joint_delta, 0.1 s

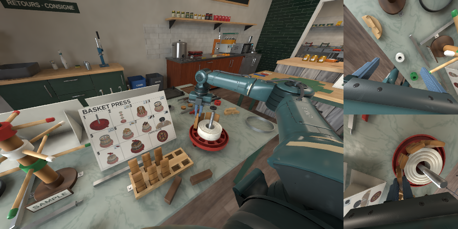R joints 97 65 -97 80 93 -91 68, 491 -445 169, 0 -1 -100, -80 -60 1, 11. L joints 132 86 -113 117 -78 105 -105, 340 399 254, 0 0 -100, 68 -74 0, 110. Torso joints 403. Base. Camera 106 -45 529, 71 -42 -57, -51 -86 0

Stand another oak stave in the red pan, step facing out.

R498500494500500508500489 L499501499501499499500500
